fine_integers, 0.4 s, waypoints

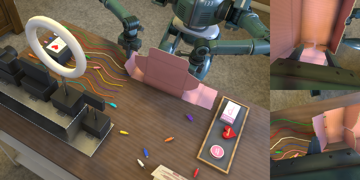R 451 -213 71, 0 -1 -100, 1 100 -1, 0. L 454 114 81, 2 -5 -100, -100 8 -3, 73. Base. Camera 1312 189 1007, -57 -23 -79, -44 89 6
45113,-21303,7082,158,31396,-140,0,45377,11443,8069,21239,-22924,780,7294,0,0,0

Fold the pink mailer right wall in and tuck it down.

45312,-18314,6260,157,31414,-32,0,45393,11493,6472,21149,-22800,580,7408,-13,4,2
